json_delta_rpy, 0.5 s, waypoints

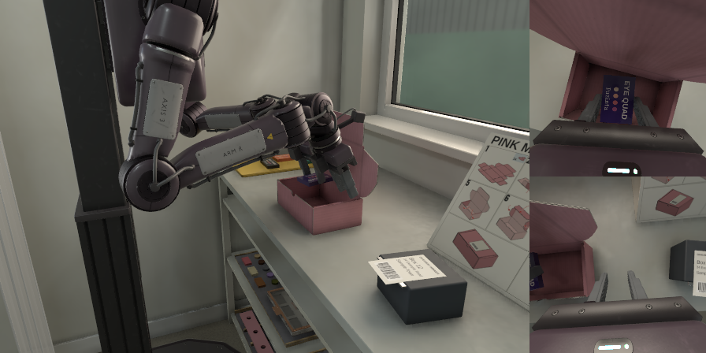R 417 -201 152, 43 -1 -90, 0 -100 1, 35. L 440 11 115, 34 7 -94, 19 -98 0, 57. Base. Camera -40 -933 477, 31 89 -32, 94 -34 -3

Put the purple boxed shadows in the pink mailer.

{"right": {"position": {"x": -0.1, "y": 0.2, "z": 0.0}, "rotation": {"roll": -0.1, "pitch": -0.1, "yaw": 0.2}}, "left": {"position": {"x": 5.1, "y": -51.3, "z": 0.7}, "rotation": {"roll": -0.3, "pitch": 0.2, "yaw": -9.8}, "grip": 0.50}, "base": {"forward": -0.1, "left": 0.1, "turn_left": 0.0}}
